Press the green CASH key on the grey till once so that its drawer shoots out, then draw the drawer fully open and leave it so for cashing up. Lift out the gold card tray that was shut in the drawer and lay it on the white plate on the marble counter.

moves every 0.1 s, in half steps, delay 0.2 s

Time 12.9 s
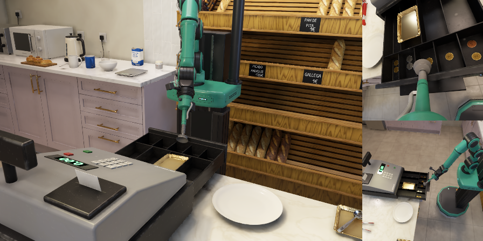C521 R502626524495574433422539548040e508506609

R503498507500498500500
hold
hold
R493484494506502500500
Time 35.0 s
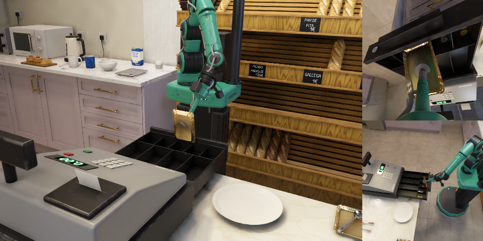C521 R501613522455578456566496425040e518506610

R504502509
R502502510
R502502512
hold
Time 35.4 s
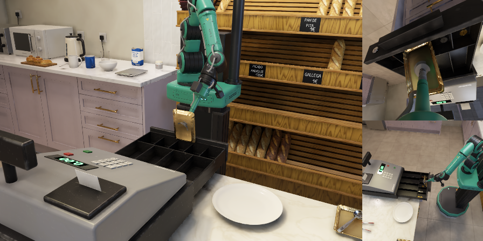C521 R502613522455578456566495425040e518506610

R499498503500500500500
R499500503502500499500
hold
hold
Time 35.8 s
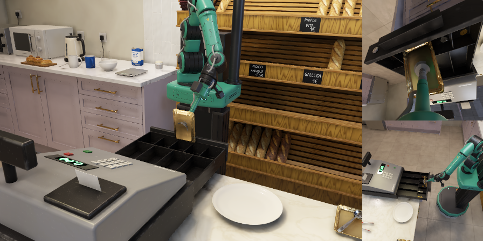C521 R502613522455577456566495425040e518506610

hold
R500500506502498499500
R500502506
R501502508506498498500
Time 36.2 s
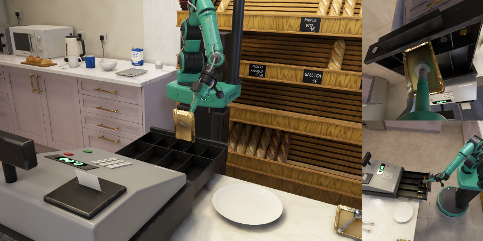C521 R502613522455577456566495425040e518506610

R501502508507498497500
R501502508507498497500
R501502508507498495500
R502502510507500495500
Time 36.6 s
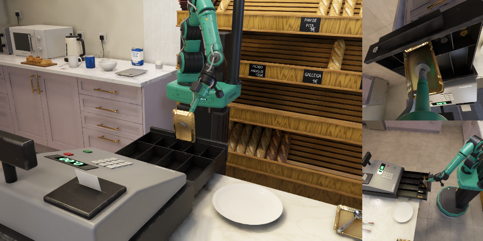C521 R502613522456579457566497425040e518506609

R502502510507500497500
R502502510507498497500
R502502510507498495500
R502502510507498495500
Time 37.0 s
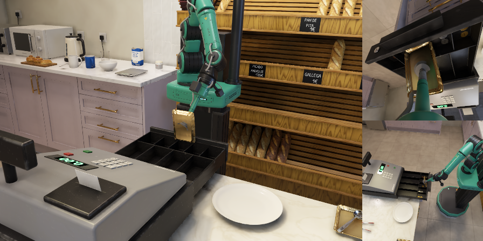C521 R501613522457581460566498425040e517506609

R502502512509498496500
R502502512509498496500
R502502512507498497500
R502502512507498495500
